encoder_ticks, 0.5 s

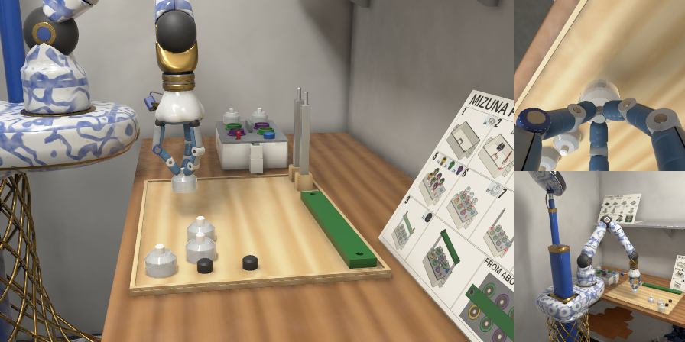R joints 4 36 -46 127 47 34 -94, 327 -253 105, 1 -2 -100, 99 15 1, 10, tips 0 -12 145, 11 6 145, -12 6 145. Torso joints 586. Base. Camera 315 -1283 394, 14 95 -28, 99 -15 0
2098,2456,1529,3488,2584,2440,983,10,0,-12,145,11,6,145,-12,6,145,586,0,0,2048

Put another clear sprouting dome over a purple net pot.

1826,2392,1470,3511,2492,2477,1235,0,0,-6,142,4,2,141,-4,2,141,585,0,0,2048
